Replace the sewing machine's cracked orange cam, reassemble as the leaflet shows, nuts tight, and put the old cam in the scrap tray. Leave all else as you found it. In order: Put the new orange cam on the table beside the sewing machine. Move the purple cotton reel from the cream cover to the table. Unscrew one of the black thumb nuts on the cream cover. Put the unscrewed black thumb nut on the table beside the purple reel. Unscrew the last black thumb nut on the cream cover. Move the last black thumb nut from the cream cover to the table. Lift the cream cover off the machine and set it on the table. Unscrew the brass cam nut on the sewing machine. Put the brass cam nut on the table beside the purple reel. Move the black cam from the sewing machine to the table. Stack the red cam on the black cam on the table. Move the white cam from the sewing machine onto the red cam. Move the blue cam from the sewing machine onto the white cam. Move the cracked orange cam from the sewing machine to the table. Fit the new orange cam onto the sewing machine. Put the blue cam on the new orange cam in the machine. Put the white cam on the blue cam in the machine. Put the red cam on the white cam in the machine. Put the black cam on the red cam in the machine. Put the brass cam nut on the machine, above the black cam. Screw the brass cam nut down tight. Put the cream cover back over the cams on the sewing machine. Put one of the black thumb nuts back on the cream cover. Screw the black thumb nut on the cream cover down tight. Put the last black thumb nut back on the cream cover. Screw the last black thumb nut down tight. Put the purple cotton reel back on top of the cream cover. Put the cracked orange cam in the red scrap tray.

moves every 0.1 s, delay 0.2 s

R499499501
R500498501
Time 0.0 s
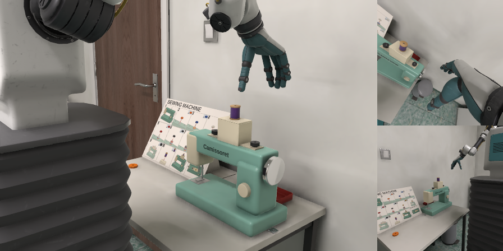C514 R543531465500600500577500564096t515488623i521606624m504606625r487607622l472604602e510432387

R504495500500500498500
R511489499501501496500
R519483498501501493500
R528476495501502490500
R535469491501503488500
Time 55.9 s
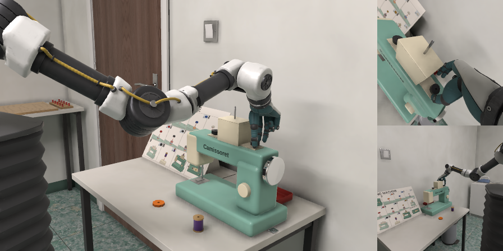C514 R552578506500600500547500588054t514510624i524579625m506580625r490540566l479539559e475543445

R500497502t500512499
R504497503t501513499
R507497505t501513499
R508497509t502513499
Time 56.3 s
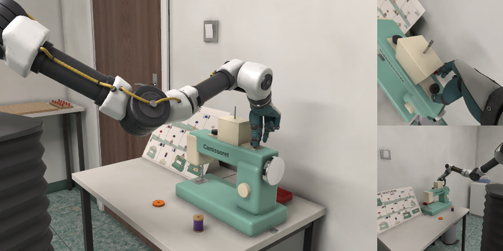C514 R553578506500600499547500588053t513511624i524579625m506580625r490540566l479539559e475542445

R505497512t503513499
R500497514t505511499
R495498514t507507500
R490498512t507502500
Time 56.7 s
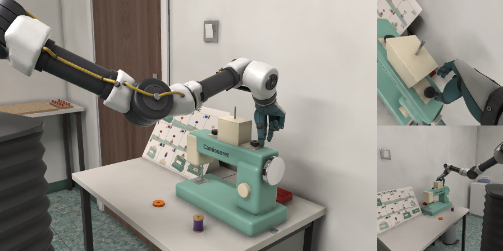C514 R557578509500600500546500589043t511521623i524579625m506580625r490540566l479539559e476538452

R487498507t506497501
R487498501t503494501
R488498497t499491501
R490498493t498490501
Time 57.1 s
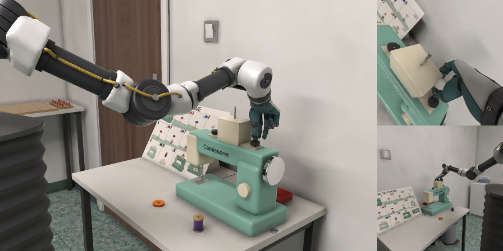C514 R553577513500600500547500588040t518524624i524579625m506580625r490540566l479539559e474541452

R492499490t497489501
R496499487t496487501
R500499485t494486500
R506499486t492488500
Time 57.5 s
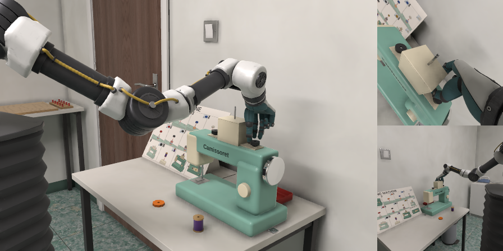C514 R549577511500600500547500588045t520519624i524579625m506580625r490540566l479539559e473544447

R509499491t492493499
R511497497t493499499
R510497502t497502499
R507497506t501506500
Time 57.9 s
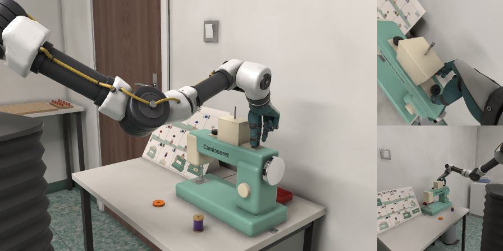C514 R553578506500600500547500588058t512507624i524579625m506580625r490540566l479539559e475542446

R504497509t503507501
R500497511t504509501
R496497513t505511501
R491498512t508511500
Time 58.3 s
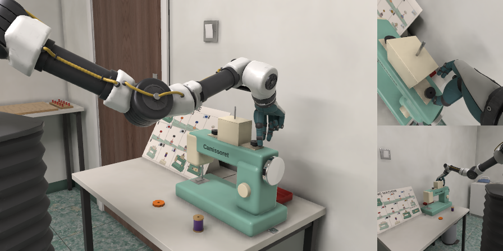C514 R556577509500600500547500588057t509507624i524579625m506580625r490540566l479539559e476538452

R487498511t510510500
R483499506t514507500
R482499501t515501501
R486500493t511495501
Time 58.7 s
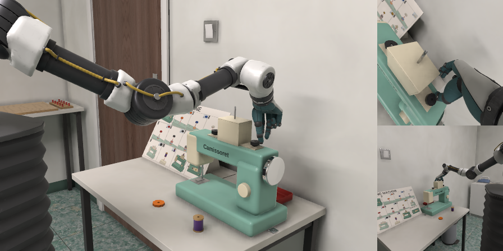C514 R554577513501600500546500589041t512524623i524579625m506580625r490540566l479539559e474540452

R492499488t505494501
R497499487t497494501
R500498488t493494501
R505498490t491495500
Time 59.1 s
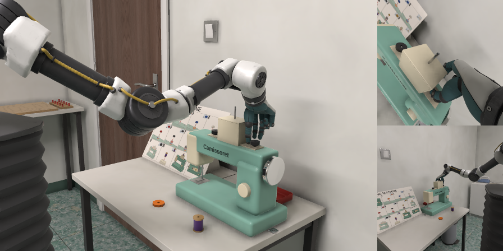C514 R550577510500600500547500588046t523518624i524579625m506580625r490540566l479539559e474544446

R508498492t489495500
R512498495t488498499
R513498500t488503499
R510497506t491507499
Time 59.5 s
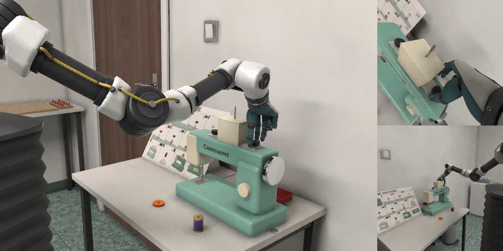C514 R553577507500600500547500588057t518507625i524579625m506580625r490540566l479539559e475542445

R505497511t496507499
R500497512t500506500
R495497512t503505500
R491497509t505504501
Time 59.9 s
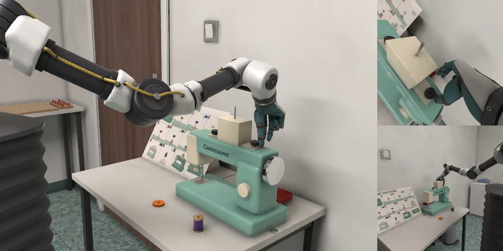C514 R556577510500600500547500588051t506514623i524579625m506580625r490540566l479539559e476538452

R488497508t508503501
R485498504t511501501
R484499499t513497501
R486500493t513492502
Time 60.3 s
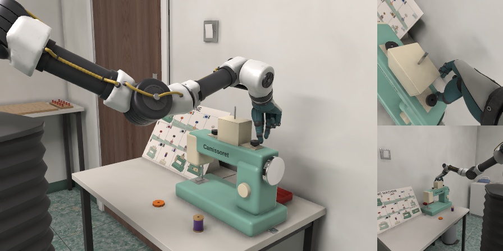C514 R553577513501600500546500589040t509524623i524579625m506580625r490540566l479539559e474540452

R490501488t509489502
R495500485t504488501
R501499486t499490500
R505498489t497494500
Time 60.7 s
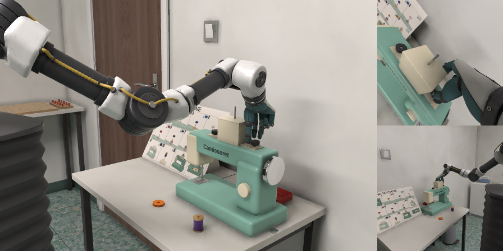C514 R550577510500600500547500588049t522516625i524579625m506580625r490540566l479539559e474544446

R508498493t494497500
R510497497t493500500
R510498501t493503500
R509498506t493507500
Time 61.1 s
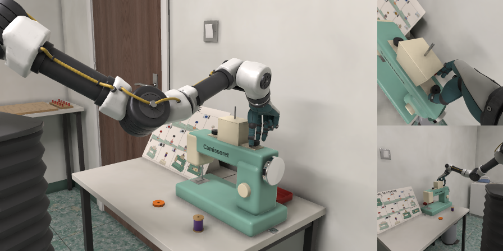C514 R553577507500600500547500588058t521506624i524579625m506580625r490540566l479539559e475542446

R506497510t494510500
R500497513t497512500
R496497514t501513500
R491497512t505512500
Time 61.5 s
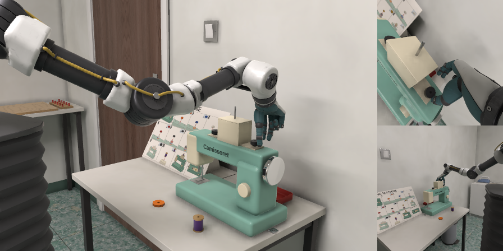C514 R557577509500600500547500588057t509508624i524579625m506580625r490540566l479539559e476538452

R487497510t508510500
R484498505t510506500
R483499499t511499501
R486500493t509495501
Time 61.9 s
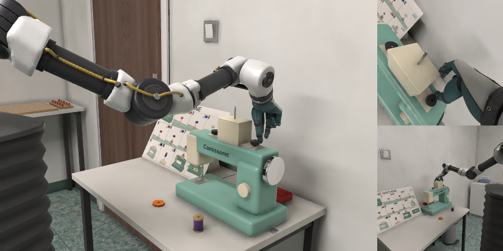C514 R554576513501600500546500589040t510524623i524579625m506580625r490540566l479539559e475540452

R491500490t505492501
R495499492t501491501
Rt498491501
R499499499t496494500
